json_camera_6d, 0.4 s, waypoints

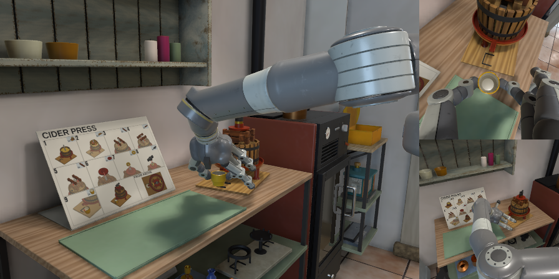R 26 102 1003, 18 63 76, 97 0 -22, 39, tips 0 -33 175, 30 95 176, 0 29 178, -30 96 176. Camera 381, 0 -98 -20
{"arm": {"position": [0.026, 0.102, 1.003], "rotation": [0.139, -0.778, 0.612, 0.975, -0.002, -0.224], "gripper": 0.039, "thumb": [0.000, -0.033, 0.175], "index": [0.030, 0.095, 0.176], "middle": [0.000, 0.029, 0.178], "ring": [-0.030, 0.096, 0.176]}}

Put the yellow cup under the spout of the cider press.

{"arm": {"position": [0.057, 0.116, 1.057], "rotation": [0.117, -0.779, 0.616, 0.980, -0.008, -0.197], "gripper": 0.024, "thumb": [0.000, -0.024, 0.173], "index": [0.030, 0.096, 0.176], "middle": [0.000, 0.014, 0.173], "ring": [-0.030, 0.096, 0.176]}}
